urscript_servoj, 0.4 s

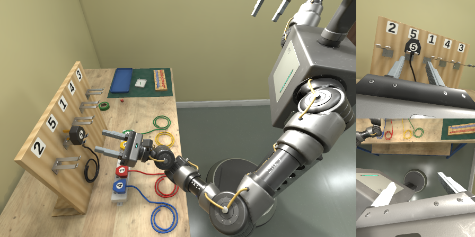R joints 15 138 48 138 -27 55 -9, 253 -184 516, 26 35 -90, 63 -77 -12, 110. L joints 43 52 -72 93 64 -25 -137, 682 462 272, 91 23 36, 25 -97 -1, 56. Torso joints 792. Camera 365 715 739, 18 -66 -72, -95 -30 3
servoj([0.2629, 2.4030, 0.8299, 2.4000, -0.4736, 0.9651, -0.1527]) # right
rq_move(0) # right
servoj([0.7525, 0.9119, -1.2498, 1.6194, 1.1143, -0.4361, -2.3864]) # left
rq_move(126) # left
set_torso([0.792])

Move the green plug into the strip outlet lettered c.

servoj([0.2624, 2.4035, 0.8293, 2.3997, -0.4743, 0.9645, -0.1540]) # right
servoj([0.7936, 0.9799, -1.2534, 1.8159, 0.8138, -0.7136, -2.2929]) # left
